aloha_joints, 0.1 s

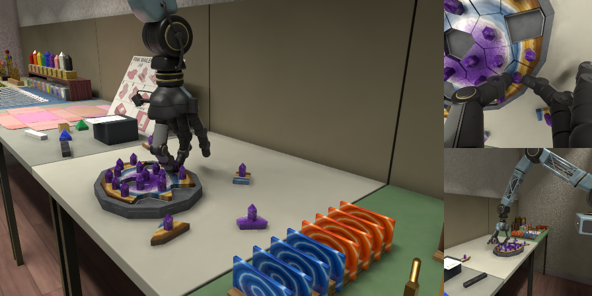R joints -1 49 -2 104 5 24 -26, 722 -4 907, 4 2 -100, 93 35 5, 14, tips 0 -21 176, 30 105 172, 0 17 178, -30 95 176. Torso joints 646. Base. Camera 279 -646 1171, 65 70 -29, 74 -68 1
[-0.009, 0.862, -0.028, 1.821, 0.094, 0.417, -0.454, 0.10, 0.000, -0.021, 0.176, 0.030, 0.105, 0.172, 0.000, 0.017, 0.178, -0.030, 0.095, 0.176, 0.646, 0.000, 0.000, 0.000]

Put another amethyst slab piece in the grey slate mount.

[-0.009, 0.857, -0.028, 1.821, 0.093, 0.422, -0.453, 0.22, 0.000, -0.031, 0.176, 0.030, 0.114, 0.166, 0.000, 0.028, 0.178, -0.030, 0.114, 0.166, 0.646, 0.000, 0.000, 0.000]
